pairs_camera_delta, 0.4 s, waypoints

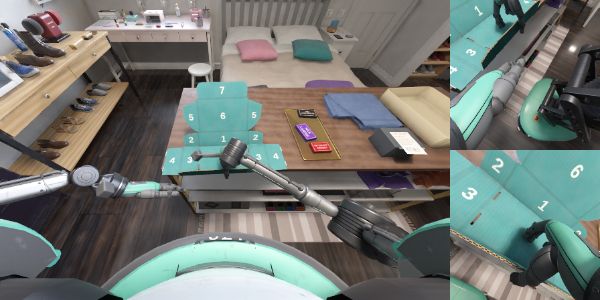R 5 68 606, 1 69 72, -5 -72 69, 71, tips 15 3 124, 23 90 125, 6 88 125, -10 40 66, -21 39 59. L -204 199 473, 28 91 30, -65 41 -64, 29, tips 56 -104 74, 27 -143 97, 4 -152 104, -18 -145 97, -40 -123 85. Base. Head 0 52. Camera 1374, 0 -58 -81

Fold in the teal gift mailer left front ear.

R: position x=+1 y=+0 z=+2 rotation rx=-15.0 ry=+0.6 rz=-0.8 grip=-1 thumb thumb_x=+0 thumb_y=+1 thumb_z=+1 index index_x=+0 index_y=+0 index_z=+0 middle middle_x=+0 middle_y=+4 middle_z=+1 ring ring_x=+1 ring_y=+0 ring_z=+0 little little_x=+0 little_y=+0 little_z=-1 | L: position x=-16 y=-60 z=+52 rotation rx=+0.2 ry=+3.1 rz=+4.2 grip=+1 thumb thumb_x=+1 thumb_y=+1 thumb_z=+0 index index_x=+0 index_y=+0 index_z=+0 middle middle_x=-1 middle_y=-3 middle_z=-4 ring ring_x=+0 ring_y=+0 ring_z=+0 little little_x=+0 little_y=+1 little_z=+1 | base forward=+0 left=+0 turn_left=+0.0 | head pan=+0.3 tilt=-0.1
